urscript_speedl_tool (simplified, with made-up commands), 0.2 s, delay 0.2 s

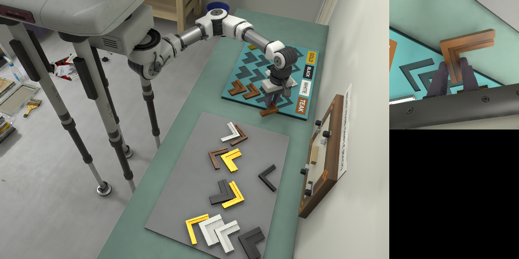R 314 832 793, 0 100 -1, -93 0 -37, 22. Base. Camera 896, 0 79 62, 100 0 0

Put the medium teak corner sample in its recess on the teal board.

speedl(in_tool([-0.156, -0.067, 0.021, -0.01, -0.01, -0.08]), a=5)
rq_move(227)
set_base([0.000, 0.000, 0.00])
